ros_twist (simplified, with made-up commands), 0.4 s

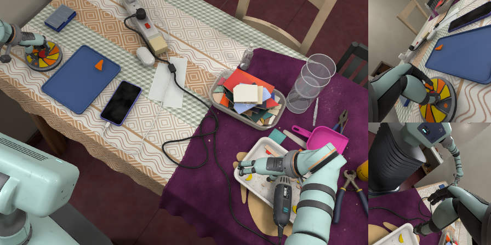R 549 -275 172, 1 12 -99, -45 89 11, 61, tips 12 3 105, 18 76 105, 3 76 105. L 481 489 53, 0 0 -100, -93 36 0, 12, tips 12 -22 105, 13 -57 106, 5 -37 62. Base. Camera 134 -292 1155, 38 23 -90, 63 -77 7

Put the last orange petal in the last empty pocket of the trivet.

right_twist: {linear: {x: 0.000, y: 0.000, z: 0.000}, angular: {x: 0.00, y: 0.00, z: 0.00}}
right_gripper: {position: 0.061}
right_thumb: {thumb_x: 0.000, thumb_y: 0.000, thumb_z: 0.000}
right_index: {index_x: 0.000, index_y: 0.000, index_z: 0.000}
right_middle: {middle_x: 0.000, middle_y: 0.000, middle_z: 0.000}
left_twist: {linear: {x: 0.100, y: -0.126, z: -0.006}, angular: {x: 0.00, y: 0.01, z: -0.73}}
left_gripper: {position: 0.012}
left_thumb: {thumb_x: 0.000, thumb_y: 0.000, thumb_z: 0.000}
left_index: {index_x: 0.000, index_y: 0.000, index_z: 0.000}
left_middle: {middle_x: 0.000, middle_y: 0.000, middle_z: 0.000}
cmd_vel: {linear: {x: 0.000, y: 0.000}, angular: {z: 0.000}}
